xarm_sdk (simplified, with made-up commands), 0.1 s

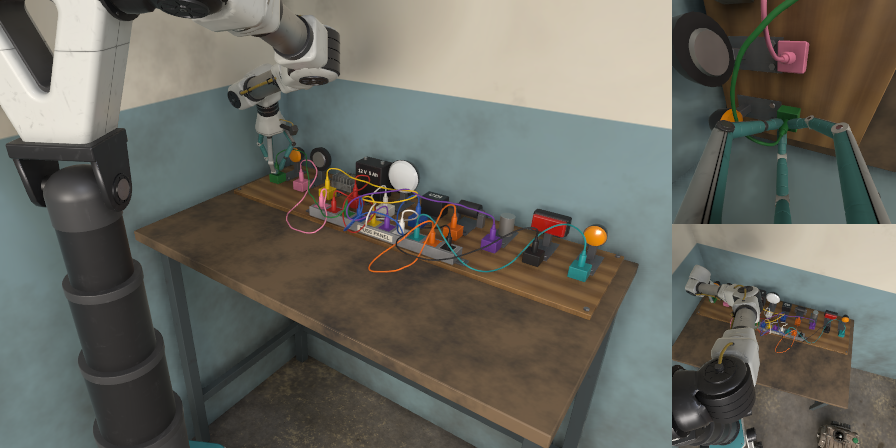R 751 -103 54, 34 2 -94, -53 83 -17, 6, tips 0 -8 197, 7 8 197, -10 2 198. Base. Camera -655 -488 608, 88 13 -46, 14 -99 -1
arm.set_servo_cartesian([750.8, -102.6, 54.0, -169.6, 17.1, -144.2])
arm.set_gripper_position(29)
arm.move_thumb(0.0, -7.9, 196.8)
arm.move_index(7.2, 7.8, 197.1)
arm.move_middle(-9.5, 1.6, 197.8)
base.move(0.0, 0.0, 0.0)

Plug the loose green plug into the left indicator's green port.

arm.set_servo_cartesian([749.5, -102.6, 44.2, -169.8, 16.7, -144.3])
arm.set_gripper_position(174)
arm.move_thumb(0.0, 16.7, 186.1)
arm.move_index(-22.8, -13.0, 180.9)
arm.move_middle(25.0, -14.5, 180.3)
base.move(0.1, 0.0, 0.0)
